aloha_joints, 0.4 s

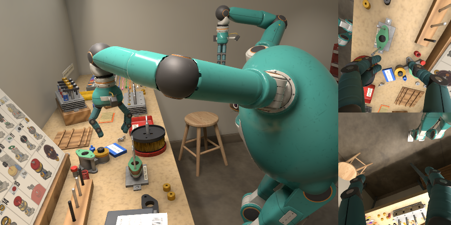R joints 103 135 -53 132 128 -101 -60, 248 -401 1081, 0 0 -100, 0 100 0, 126, tips 0 -75 146, 12 74 147, -12 74 147. L joints 123 82 -89 92 -71 91 75, 525 322 1015, 1 -1 -100, 78 63 0, 58, tips 0 39 146, 12 -37 146, -12 -37 147. Torso joints 416. Base. Camera 125 1020 1374, 27 -89 -37, -96 -26 -6
[2.140, 1.433, -1.549, 1.607, -1.248, 1.595, 1.302, 0.46, 0.000, 0.039, 0.146, 0.012, -0.037, 0.146, -0.012, -0.037, 0.147, 1.799, 2.350, -0.931, 2.299, 2.231, -1.769, -1.054, 1.00, 0.000, -0.075, 0.146, 0.012, 0.074, 0.147, -0.012, 0.074, 0.147, 0.416, 0.000, 0.000, 0.000]

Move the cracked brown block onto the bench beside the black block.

[2.129, 1.587, -1.510, 1.868, -1.239, 1.600, 1.144, 0.46, 0.000, 0.038, 0.146, 0.012, -0.037, 0.146, -0.012, -0.038, 0.147, 1.798, 2.349, -0.931, 2.298, 2.230, -1.768, -1.053, 1.00, 0.000, -0.075, 0.146, 0.012, 0.074, 0.147, -0.012, 0.074, 0.147, 0.416, 0.000, 0.000, 0.000]
